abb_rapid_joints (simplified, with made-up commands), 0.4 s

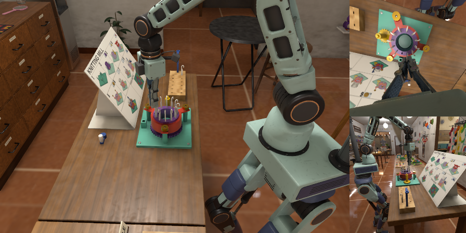R joints 17 21 -29 108 12 54 119, 370 -294 1017, 0 0 -100, -17 98 0, 2. Torso joints 378. Base. Camera 532 463 1573, -24 -74 -63, -95 30 0
MoveAbsJ [16.8,21.4,-28.9,108.1,12.3,53.6,118.6], v10, fine, tool0;
g_MoveTo 2.4;
Set_torso [378.1];
Set_base [0.0,0.0,0.0];

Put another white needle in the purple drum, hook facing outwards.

MoveAbsJ [17.0,22.0,-28.7,108.5,12.8,52.7,118.2], v20, fine, tool0;
g_MoveTo 0.0;
